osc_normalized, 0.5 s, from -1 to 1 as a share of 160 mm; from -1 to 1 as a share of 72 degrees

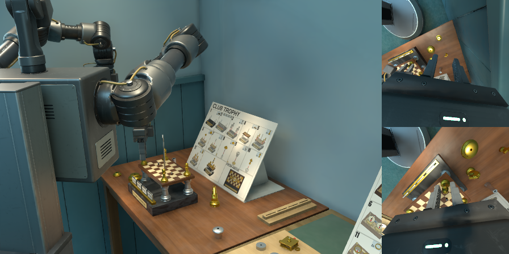R 438 -141 143, 0 0 -100, 98 20 0, 24. L 590 40 313, 1 0 -100, 100 7 1, 37. Base. Camera -868 -605 674, 93 20 -30, 19 -98 -4

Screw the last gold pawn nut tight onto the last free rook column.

[-0.001, -0.001, -0.003, -0.001, 0.000, 0.511, 1.00, 0.000, 0.000, 0.000, 0.000, 0.000, 0.000, 0.33, 0.000, 0.000, 0.000]
